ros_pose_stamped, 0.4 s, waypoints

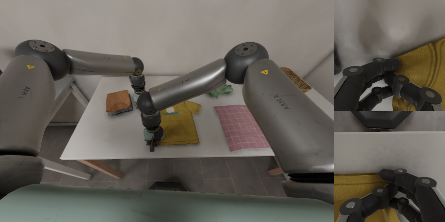R 382 77 18, 0 1 -100, -13 99 1, 0, tips 0 3 138, 23 -4 140, 0 14 147, -23 -1 141. L 610 175 18, 0 0 -100, 13 -99 0, 0, tips 0 2 140, 23 5 140, 0 -14 146, -23 4 141. Base. Camera 130 4 612, 61 3 -79, 4 -100 0
right_pose: {position: {x: 0.3820, y: 0.0773, z: 0.0182}, orientation: {x: 0.066, y: -0.998, z: -0.004, w: 0.000}}
right_gripper: {position: 0.0000}
right_thumb: {thumb_x: 0.0000, thumb_y: 0.0032, thumb_z: 0.1378}
right_index: {index_x: 0.0230, index_y: -0.0041, index_z: 0.1401}
right_middle: {middle_x: 0.0000, middle_y: 0.0139, middle_z: 0.1473}
right_ring: {ring_x: -0.0230, ring_y: -0.0014, ring_z: 0.1411}
left_pose: {position: {x: 0.6101, y: 0.1754, z: 0.0182}, orientation: {x: -0.998, y: -0.063, z: -0.001, w: 0.001}}
left_gripper: {position: 0.0000}
left_thumb: {thumb_x: 0.0000, thumb_y: 0.0017, thumb_z: 0.1403}
left_index: {index_x: 0.0230, index_y: 0.0048, index_z: 0.1399}
left_middle: {middle_x: 0.0000, middle_y: -0.0142, middle_z: 0.1464}
left_ring: {ring_x: -0.0230, ring_y: 0.0037, ring_z: 0.1405}
base: {forward: 0.0000, left: 0.0000, turn_left: 0.000}

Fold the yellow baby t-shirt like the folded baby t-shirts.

right_pose: {position: {x: 0.3825, y: 0.0779, z: 0.0362}, orientation: {x: 0.066, y: -0.998, z: -0.003, w: 0.000}}
right_thumb: {thumb_x: 0.0000, thumb_y: 0.0183, thumb_z: 0.1277}
right_index: {index_x: 0.0230, index_y: -0.0063, index_z: 0.1391}
right_middle: {middle_x: 0.0000, middle_y: -0.0087, middle_z: 0.1382}
right_ring: {ring_x: -0.0230, ring_y: -0.0069, ring_z: 0.1392}
left_pose: {position: {x: 0.6101, y: 0.1763, z: 0.0437}, orientation: {x: -0.998, y: -0.063, z: -0.001, w: 0.001}}
left_thumb: {thumb_x: 0.0000, thumb_y: -0.0178, thumb_z: 0.1273}
left_index: {index_x: 0.0230, index_y: 0.0064, index_z: 0.1398}
left_middle: {middle_x: 0.0000, middle_y: 0.0096, middle_z: 0.1383}
left_ring: {ring_x: -0.0230, ring_y: 0.0062, ring_z: 0.1395}
base: {forward: 0.0001, left: 0.0002, turn_left: 0.000}
